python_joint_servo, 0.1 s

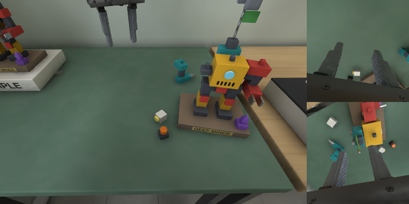R joints 146 18 -121 75 -38 97 -42, 427 -103 252, 0 0 -100, -100 3 0, 36. L joints 136 24 -125 82 -48 87 77, 469 140 157, 0 0 -100, 55 -83 0, 49. Torso joints 221. Base. Head 8 45. Camera 120 12 297, 70 10 -70, 14 -99 0
right.servo_j([2.542, 0.317, -2.108, 1.317, -0.671, 1.700, -0.737])
right.gripper.move(0.036)
left.servo_j([2.380, 0.416, -2.175, 1.430, -0.830, 1.516, 1.348])
left.gripper.move(0.049)
torso.move(0.221)
base.move(0.000, 0.000, 0.000)
head.move(0.141, 0.781)

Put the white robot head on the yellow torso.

right.servo_j([2.489, 0.292, -2.075, 1.181, -0.715, 1.773, -0.929])
right.gripper.move(0.050)
left.servo_j([2.380, 0.416, -2.174, 1.429, -0.830, 1.516, 1.347])
head.move(0.141, 0.780)
